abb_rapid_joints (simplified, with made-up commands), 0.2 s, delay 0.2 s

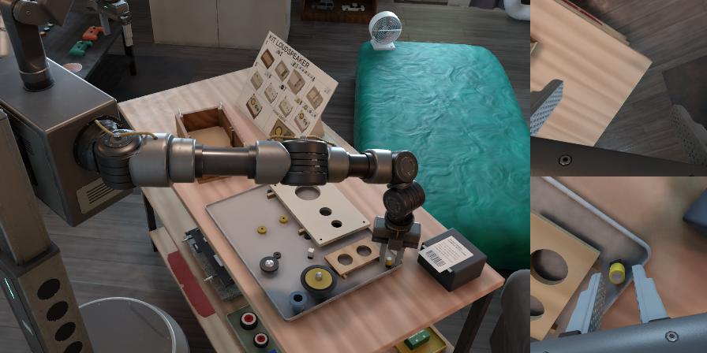R joints 92 50 -132 34 -66 34 -129, 517 -692 836, 0 0 -100, 50 -87 0, 29. L joints -39 140 44 100 -75 35 139, 503 383 1103, 0 0 -100, 0 100 0, 110. Torso joints 699. Base. Camera -399 -1089 1892, 57 52 -64, 68 -74 1
T_ROB_R: MoveAbsJ [91.7,50.2,-132.4,33.5,-65.7,34.0,-129.4], v10, fine, tool0;
T_ROB_R: g_MoveTo 29.2;
T_ROB_L: MoveAbsJ [-39.0,140.1,43.9,100.3,-75.0,34.7,139.4], v10, fine, tool0;
T_ROB_L: g_MoveTo 110.0;
Set_torso [699.3];
Set_base [0.0,0.0,0.0];

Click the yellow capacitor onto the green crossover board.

T_ROB_R: MoveAbsJ [90.9,50.0,-132.2,33.1,-65.0,34.2,-128.8], v20, fine, tool0;
T_ROB_R: g_MoveTo 0.2;
